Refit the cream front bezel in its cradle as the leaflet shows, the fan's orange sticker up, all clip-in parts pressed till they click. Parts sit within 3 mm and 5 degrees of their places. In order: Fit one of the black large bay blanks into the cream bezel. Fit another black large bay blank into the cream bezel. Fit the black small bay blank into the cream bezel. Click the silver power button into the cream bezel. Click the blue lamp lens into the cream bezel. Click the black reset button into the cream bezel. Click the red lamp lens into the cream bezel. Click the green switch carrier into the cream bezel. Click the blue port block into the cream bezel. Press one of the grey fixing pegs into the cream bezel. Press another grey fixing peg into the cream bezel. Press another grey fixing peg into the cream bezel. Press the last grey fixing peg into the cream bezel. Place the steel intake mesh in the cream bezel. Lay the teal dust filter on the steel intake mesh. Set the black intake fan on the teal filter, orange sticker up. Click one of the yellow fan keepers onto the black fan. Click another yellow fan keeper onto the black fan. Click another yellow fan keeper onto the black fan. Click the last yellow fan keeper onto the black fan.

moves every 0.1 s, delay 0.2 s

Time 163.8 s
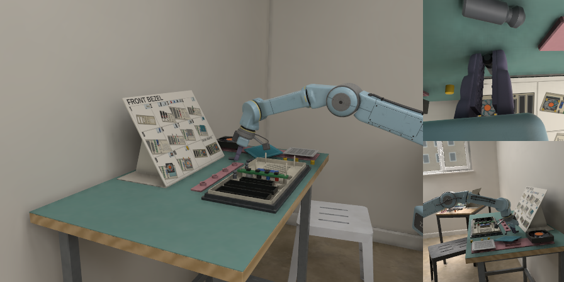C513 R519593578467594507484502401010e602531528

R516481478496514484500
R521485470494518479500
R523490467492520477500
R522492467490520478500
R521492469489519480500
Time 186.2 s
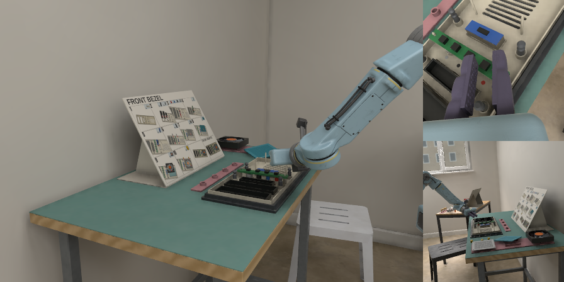C513 R551573505480536591597499522017e618497448

B486504431
B486502434
B487502441
B490502452
B493501465
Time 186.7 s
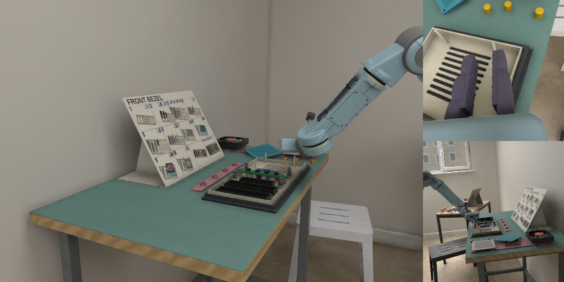C513 R571573540504536593600499496017e621497467

B496500480
hold
hold
R503502502494507501500 B500500500
R507504505488515502500
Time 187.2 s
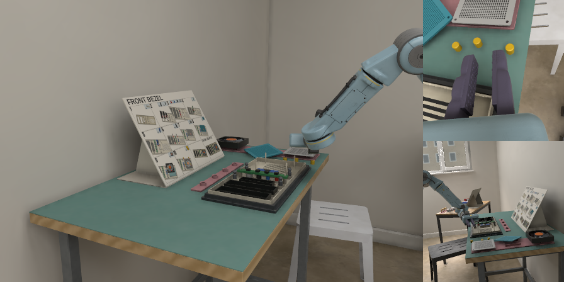C513 R582573553514536592599499485017e624497475

R510506508483522504500
R510508507480525506500
R510508507479526509500
R510507507480527511500
R510507507482525513500
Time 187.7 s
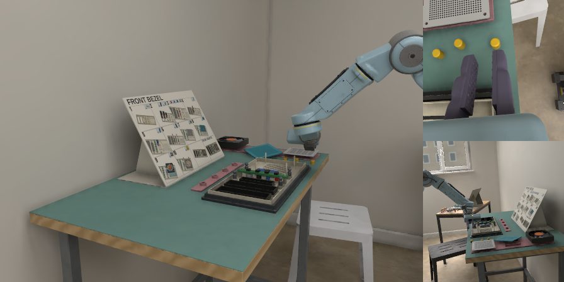C513 R586576555536557574590498457017e624497485

R509507509483523516500
R509507511486521520500
R509508514489519523500
R510508517494515527500
R511508521500510529500
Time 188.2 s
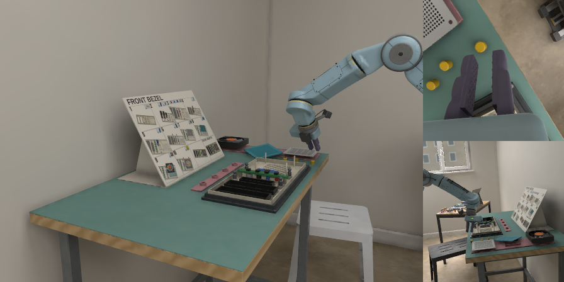C513 R592581561537589528560500420017e633494507

R511507522505504527500e535480514
R509506521510498524500e534483513
R508505519512494521500e529486509
R507503516513491518500e520490503
R506503515513490516500
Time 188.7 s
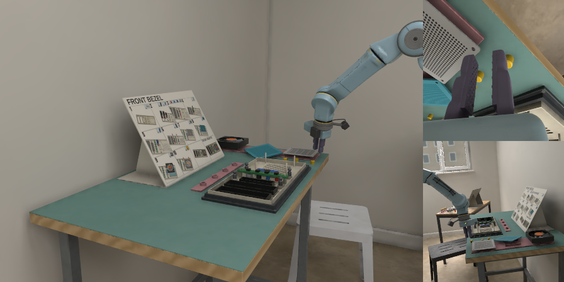C513 R597584571498595530546527416017e648486513

R505502513513489514500
R504502512514487514500
R503501510514485513500e491502494
R504500510514484513500e499504508
R504499511514483514500e508505522
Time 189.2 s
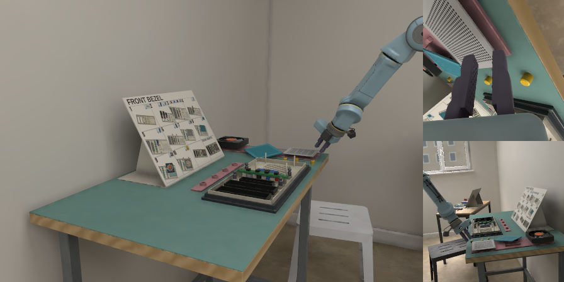C513 R600585579463580547548560436017e651483511

R504499511515481515500e514508534
R504501510514481516500e514513540
R504502509512482517500
R502509506507486513500
R501518502503493506500
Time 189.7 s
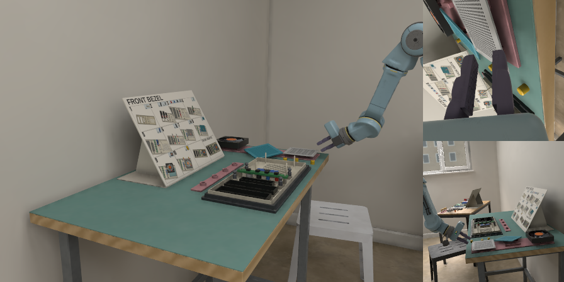C513 R603585584430553548544585471017e655487524

R499516500501498502500
hold
hold
hold
R498501500502500504500
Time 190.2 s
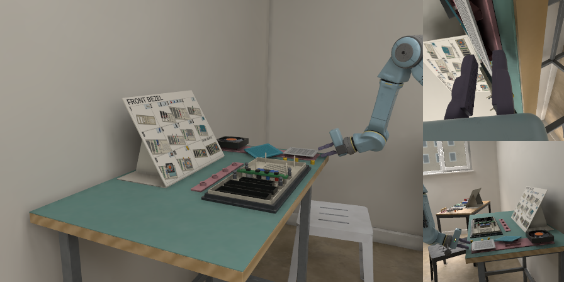C513 R603591586418541541537591483017e655495535

R496501501504500508500
R495502502503500507500
R495501502502499505500
R494500503
R494500503501500502500
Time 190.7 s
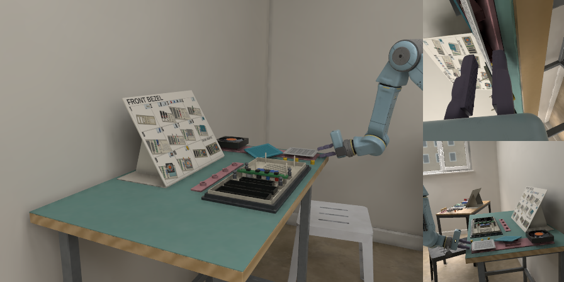C513 R602591586416532543529595486017e654498539

R495500502502500504500
R496500502504500507500
R495500503505500511500
R493499503506500513500
R492499504506500512500
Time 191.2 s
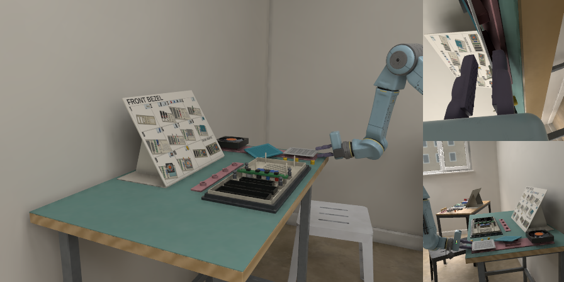C513 R600591587413524543522597491017e654501542

R491499504506500511496
R490498505505500509500
R489497505504500506484
hold
hold
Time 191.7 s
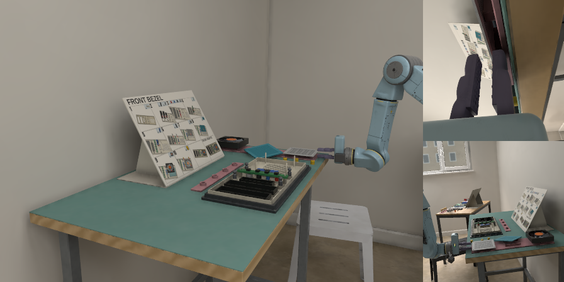C513 R601591587410501544501600500011e657511553

hold
hold
hold
R489497505501500501519
hold
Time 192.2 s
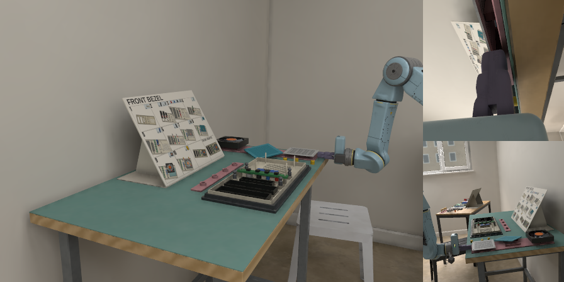C513 R601591587410501544501600501000e657511553

hold
hold
hold
hold
R489497505500500500500
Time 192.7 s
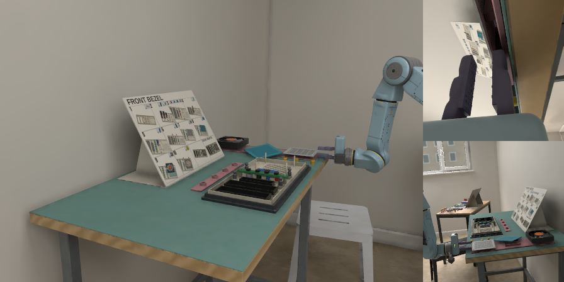C513 R601591587410501544501600500019e657511552

R490498505498500496500
R491499504497500492500
R492500503495500489500
R494501502494500488500
R496502502495500488500
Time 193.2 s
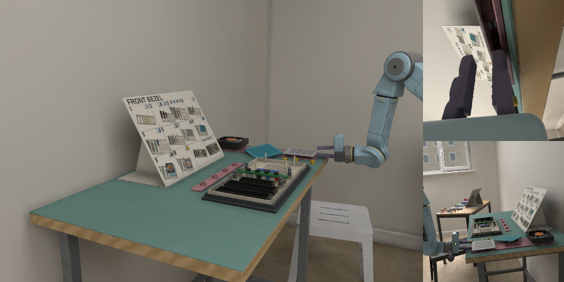C513 R600591587411512544511599496019e656507548

R499502500496500491500
R504501498
R506500497499500499500
R504500498
hold
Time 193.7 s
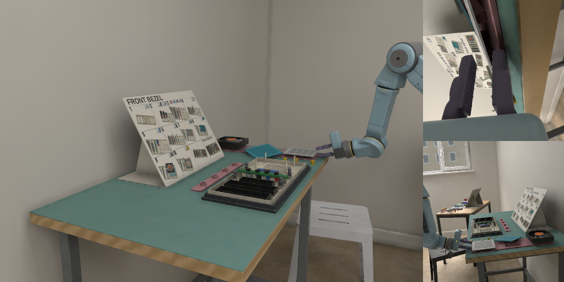C513 R601591587414529543527596488019e654499540

hold
hold
R500491500
R501484500499500499500
R504489498497500494500
R506499498496500490500
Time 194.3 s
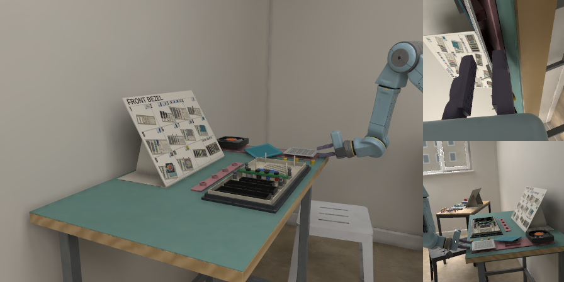C513 R602590586414530542527596488019e655498539

R503508498497500493500
R501513500
R500510500
hold
hold
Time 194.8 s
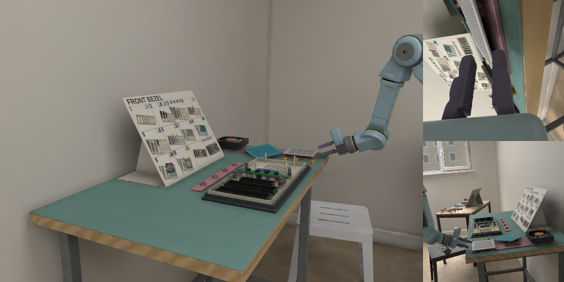C513 R603590586418540541536592483019e655495535

hold
R498500502502500504500
R496501503504500507500
R495501503503501506500
R494500502502500504500
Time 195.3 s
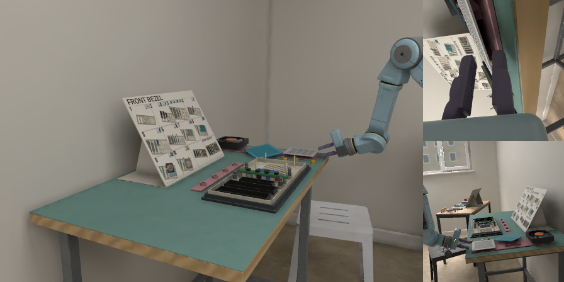C513 R603591586416536542533593485019e655496537

R494500503501500502500
R494501503501500502500
R494500502502500504500
R495499502503500507500
R493499504505500510500
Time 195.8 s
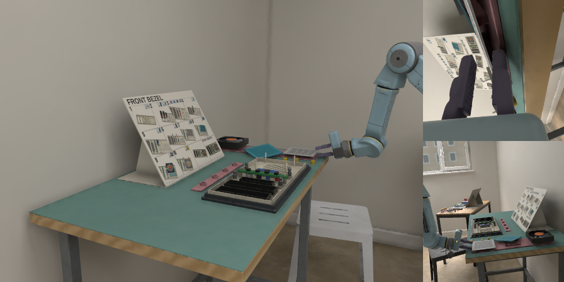C513 R600591587414529543526596488019e654499540

R491498505506500512500
R489498505507500512500
R487498506507500512494
R486497507505500510500
R485496507504500507482
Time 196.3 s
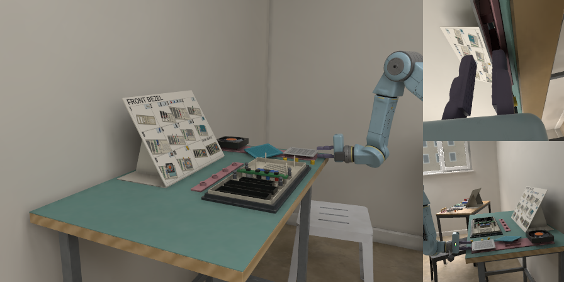C513 R601591587411509544508600497019e655506548

hold
hold
hold
hold
hold
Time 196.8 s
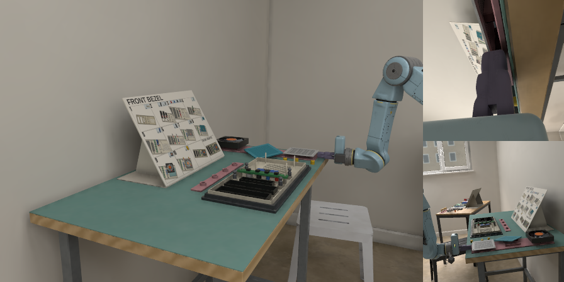C513 R601591587410502544502600500000e657511552

R484496508502500503519
hold
hold
hold
hold
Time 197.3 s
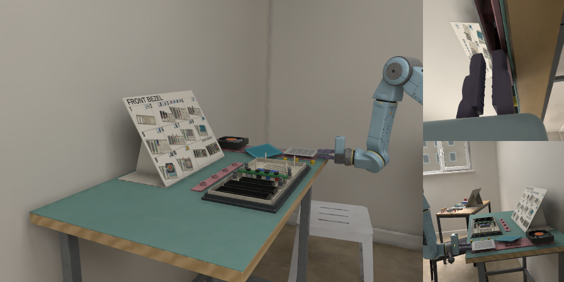C513 R601591587410501544502600500015e657511552

hold
R484497507501500500500
R486497507499500496500
R488498505496500492500
R490500504495500489500
R492501503495500488500
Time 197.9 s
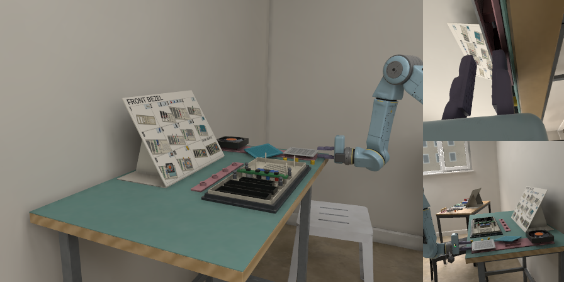C513 R601591587411506544506600498019e656509550

R495501502495501489500
R498502500496501492500
R503501498498500496500
R505501497
R504500498
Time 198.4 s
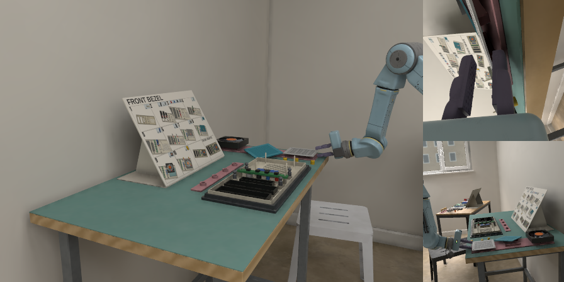C513 R600591587415529543527596488019e653500540

hold
hold
R501491500
R501484500499500499500
R503488499497500494500
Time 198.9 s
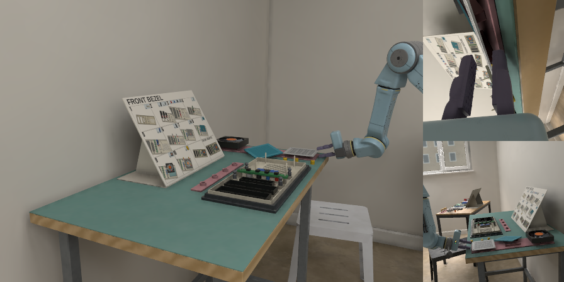C513 R602591587415530543527595488019e654499540

R505499498496500491500
R504507498497500493500
R502513500
R500510500
hold
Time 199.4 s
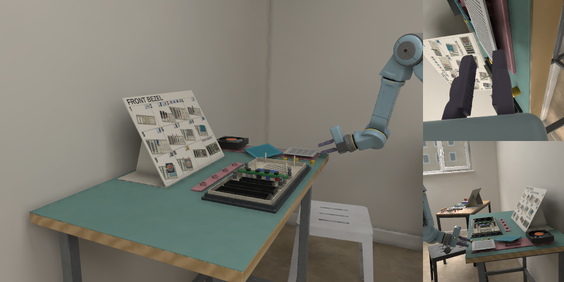C513 R603589586418540541536592483019e655494535

hold
hold
R497500501502500504500
R495501502503500508500
R494502502503500507500
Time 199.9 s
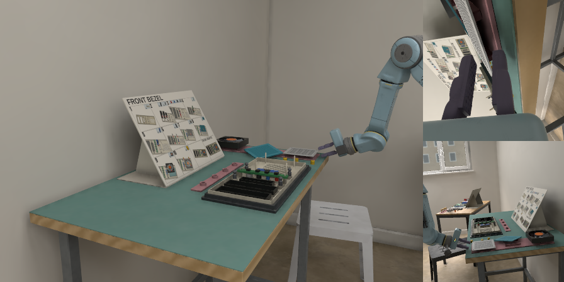C513 R603591586418540541537592484019e655495535

R495500502502500504500
R494499502501500502500
R494500503501500502500
R494500503502500505500
R495500502504500508500
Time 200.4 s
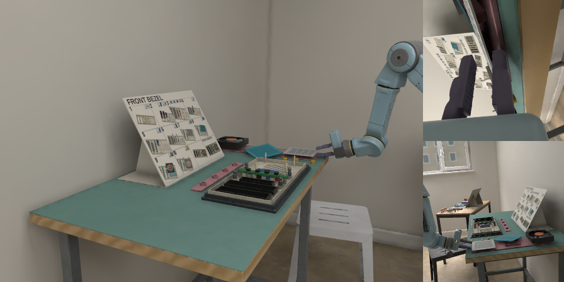C513 R600591587415530543528595487019e654499539

R494499503506500511500
R493499504507500512500
R491499504506500512500
R490499505506500511494
R489498505505500509500
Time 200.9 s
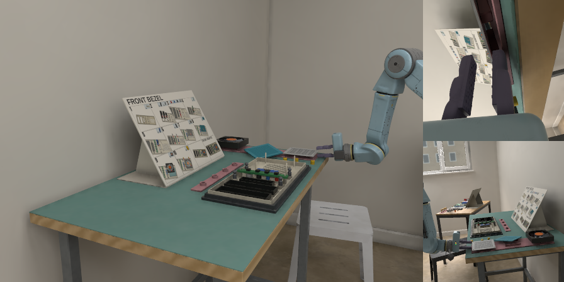C513 R600591587411512544511599496019e655507548

R489497506503500506482
R488497506
hold
hold
hold
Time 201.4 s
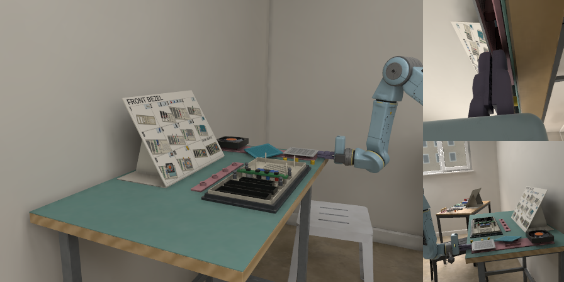C513 R601591587410501544501600500000e657511552

hold
R488497506502500502519
hold
hold
hold
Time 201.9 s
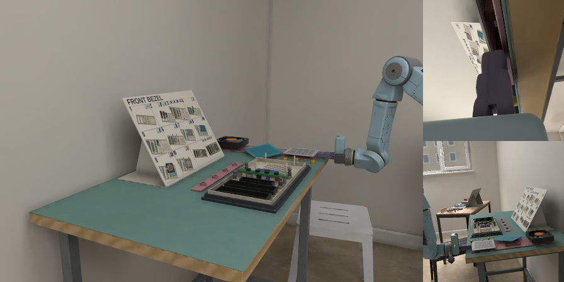C513 R601591587410501544501600501000e657511552

hold
hold
hold
hold
hold
hold
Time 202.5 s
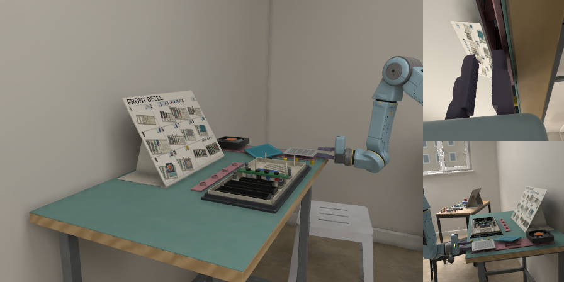C513 R601591587410501544501600501019e657511552

R488497506500501499500
R489498505498501495500
R490499505496500492500
R492500504495500489500
R493501503495500488500
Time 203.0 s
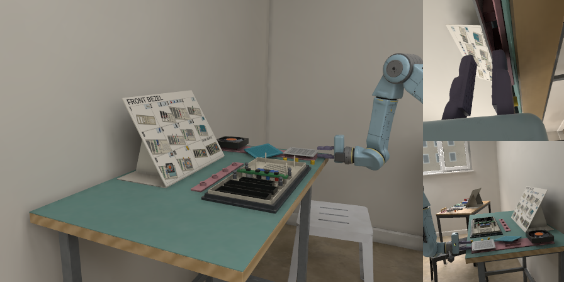C513 R600591587411508545508600497019e656508550

R495502502495500489500
R499502500496501492500
R503502498497501496500
R505501497
R505500499500500500500
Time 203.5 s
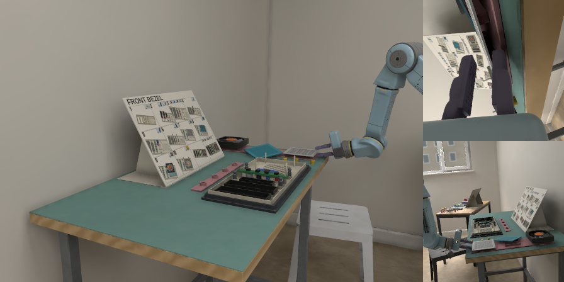C513 R600591587415529543527596488019e653500540

hold
R500500500
hold
R500500500499500497500
R501500500497500494500
R500499500497500493500
